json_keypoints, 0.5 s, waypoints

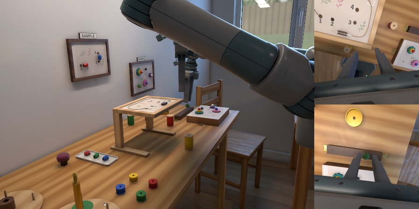R 730 -135 78, 10 3 -99, 28 -96 0, 33. L 523 158 213, 0 0 -100, 63 -78 0, 51. Base. Camera -62 858 380, 70 -67 -25, -70 -72 -3
{"right": {"points": [718.0, -138.5, 197.4, 722.7, -109.2, 78.2, 737.8, -160.2, 78.1]}, "left": {"points": [523.6, 158.6, 333.3, 545.8, 131.1, 213.3, 501.1, 185.8, 213.2]}, "base": [0.0, 0.0, 0.000]}

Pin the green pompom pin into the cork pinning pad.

{"right": {"points": [717.3, -138.0, 171.5, 722.2, -108.7, 52.3, 737.4, -159.7, 52.2]}, "left": {"points": [523.8, 158.8, 333.0, 546.1, 131.3, 213.0, 501.4, 186.0, 212.9]}, "base": [-0.2, 0.1, 0.000]}
